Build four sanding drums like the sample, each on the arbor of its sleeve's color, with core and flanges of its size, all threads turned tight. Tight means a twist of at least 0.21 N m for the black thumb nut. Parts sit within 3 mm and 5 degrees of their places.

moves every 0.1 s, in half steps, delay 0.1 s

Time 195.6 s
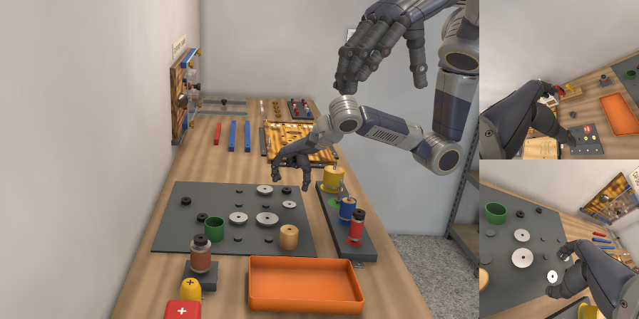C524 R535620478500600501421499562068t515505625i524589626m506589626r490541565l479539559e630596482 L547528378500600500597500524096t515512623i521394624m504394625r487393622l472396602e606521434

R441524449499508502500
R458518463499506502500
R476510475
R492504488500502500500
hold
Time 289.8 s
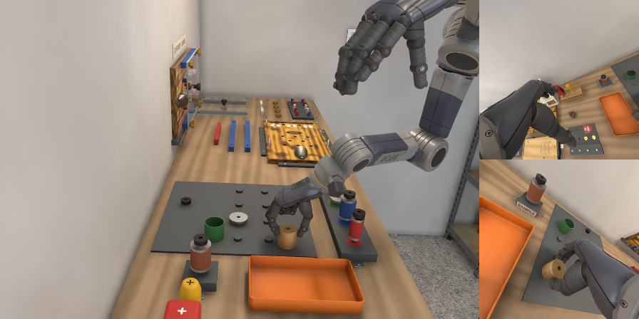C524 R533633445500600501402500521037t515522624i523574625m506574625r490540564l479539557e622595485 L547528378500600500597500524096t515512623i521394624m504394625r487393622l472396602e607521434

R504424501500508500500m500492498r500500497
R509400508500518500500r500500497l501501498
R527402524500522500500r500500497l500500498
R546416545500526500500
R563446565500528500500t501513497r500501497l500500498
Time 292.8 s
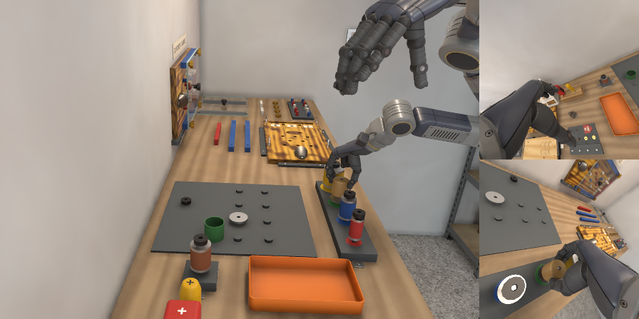C524 R573623488501600500432500574036t515522624i524573625m506573625r490543556l478541551e669585469 L548528378500600500597500524096t515512623i521394624m504394625r487393622l472396602e606521434

hold
hold
hold
Rt501507499i499497499m500497499
Rt500499500i500499500m500499500
R501496498t500498500i500502500m500502500
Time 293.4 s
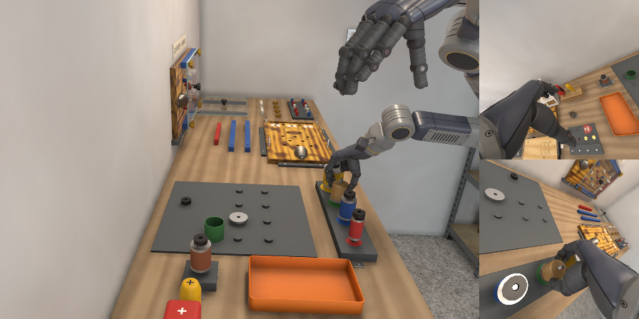C524 R573624488501600500432500574036t515522624i524573625m506573625r490543556l478541551e669585469 L547528378500600500597500524096t515512623i521394624m504394625r487393622l472396602e606521434

R501492498t500498500i500503500m500503500
R503472500499498502500t500497500i500504500m500504500
R497450497499494502500t500492500i500508500m500508500r500499502l500499501
R470444486500486500500i500506500m500506500r500497503l501498505
R440452472500476500500r500498506l500499504
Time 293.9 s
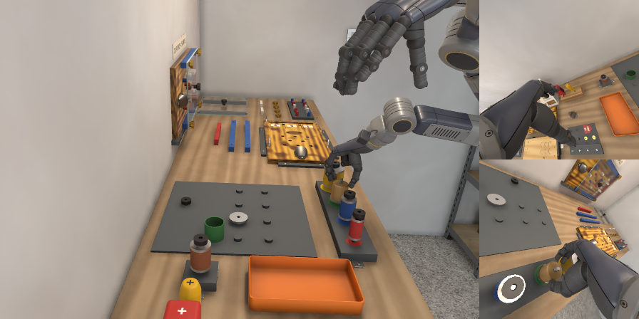C524 R573619488500600500431500572047t515517624i524579625m506579625r490543556l478541551e668586470 L548528378500600500597500524096t515512623i521394624m504394625r487393622l472396602e606521434

R417472463500472500500r500499504l500499503
R406492457500472500500l500499504
R403504454500470500500r500500502l501499504
R403508454500470500500r500500502
R406510454500472500500r500500502
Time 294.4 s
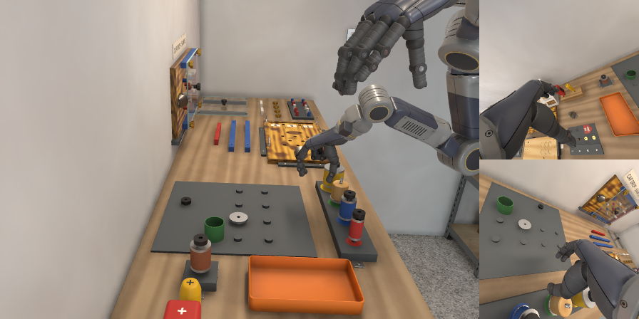C524 R550613478501600500415500553056t515511624i524582625m506582625r490540562l478539558e642595480 L547529378500600500597500524096t515512623i521394624m504394625r487393622l472396602e606521434

R406514454499472502500r500500502l500500501
R405516456499472502500r500500502
R405516456499472502500r500500502
R403516454497470503500e413478522
R403516454499470504500
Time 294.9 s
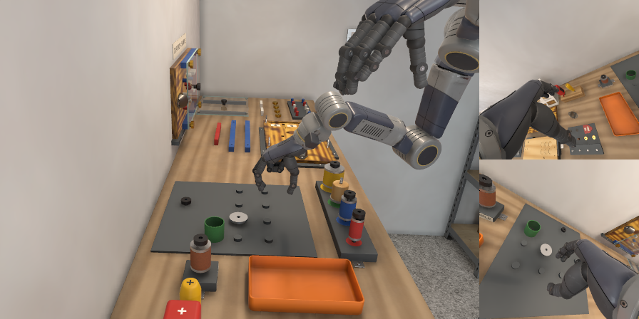C524 R523617466501600501404501528056t515511624i524582625m506582625r490540565l478539559e616594487 L547528378500600500597500524096t515512623i521394624m504394625r487393622l472396602e607521434

R405514456500472503500
R407514452499472502500
R415514459499474502500
R428512465499478502500
R449508474497484503500
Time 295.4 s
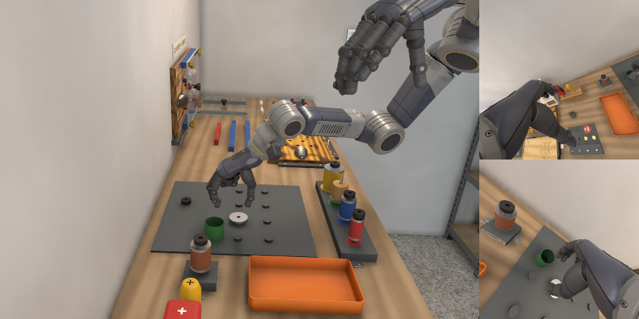C524 R497621454501600501400501502056t515511624i524582625m506582625r490540566l478539560e592584489 L547528378500600500597500524096t515512623i521394624m504394625r487393622l472396602e607521434

R470506483497490503500
R486504491
hold
hold
hold
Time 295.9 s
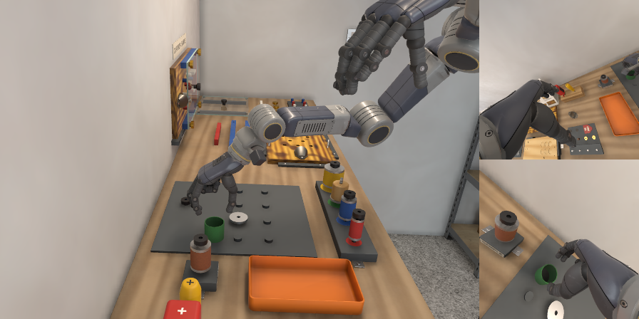C524 R489623450500600500400500493056t515511624i524582625m506582625r490540566l478539560e585579487 L548528378500600500597500524096t515512623i521394624m504394625r487393622l472396602e607521434

R503514500
R504532501
R506544499
R506546499
R504534498
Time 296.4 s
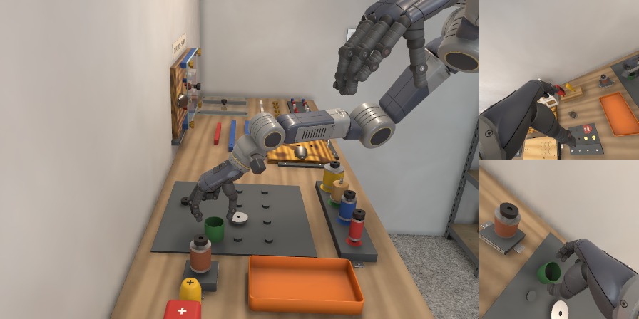C524 R489629450500600500400500494056t515511624i524582625m506582625r490540566l478539560e586580486 L547528378500600500597500524096t515512623i521394624m504394625r487393622l472396602e607521434

R503518500
R503506500
hold
hold
Rt500509500i500491500m500492500
Rt500503500i500499500m500499500
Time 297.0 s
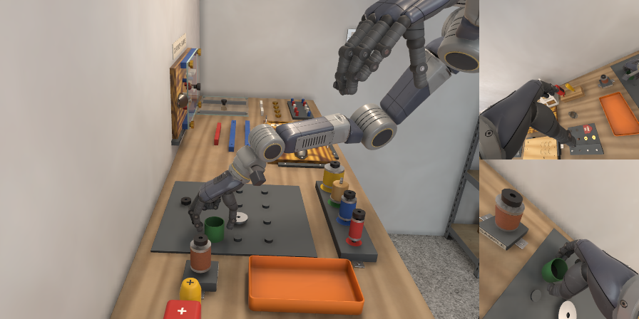C524 R489634450500600500400500494056t515511624i524582625m506582625r490540566l478539560e587581486 L547528378500600500597500524096t515512623i521394624m504394625r487393622l472396602e607521434

R501496498t500507500i500497500m500497500r500500498l501501499
Ri500495500m500495500r499500500l501500500
R503496500i500495500m500495500r500500501
Rt500499500i499500500m500499500r500500501
Rt500504500i499500500
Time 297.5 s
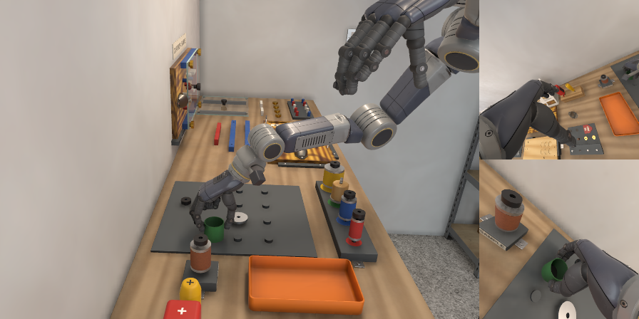C524 R489634450500600500400500494043t515517624i524576625m506576625r490540566l479539559e587581486 L547528378500600500597500524096t515512623i521394624m504394625r487393622l472396602e607521434

Rt501509499i500498500m500498500r500500497l500501498
R503494497t501513498i500495499m500496499l500500497
R503478497t501510498i500494499m500495499r500500497l501500497
R503458500t500511498i499492499m500493498r500500497l501500497
R506428502500506500500r500500497e490492510
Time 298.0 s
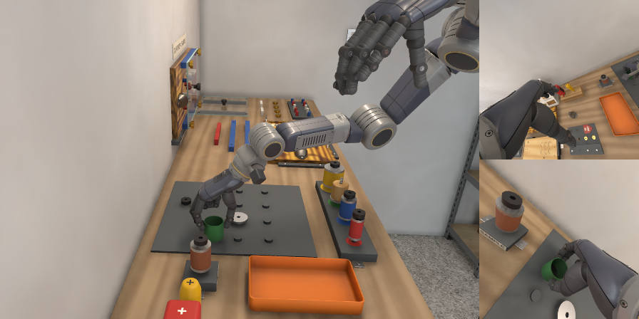C524 R489632450500600500400500494041t515520624i524577625m506576625r490540563l479539557e587581486 L547528378500600500597500524096t515512623i521394624m504394625r487393622l472396602e607521434

R515404504500514500500r500500497l500500498e490492510
R535404513500522500500t501511498r500500497l500500498e504502508
R559420522501526498500
R581448533501528498500r500501498l500501498
R596474540501528498500
